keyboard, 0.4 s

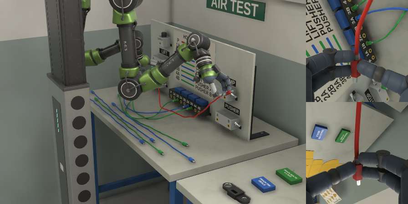R 286 613 1708, 63 78 -3, 42 -30 86, 3, tips 0 -9 126, 12 10 131, -12 12 131. L 9 705 2269, 67 70 25, -74 65 16, 4, tips 0 9 126, 12 -11 130, -12 -13 131. Base. Camera 1776, 0 35 94, 100 1 0

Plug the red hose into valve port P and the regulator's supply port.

R> a25 f9 w66 i2 q9 j1 x3 L> a12 f18 w34 i5 e10 j9 x4
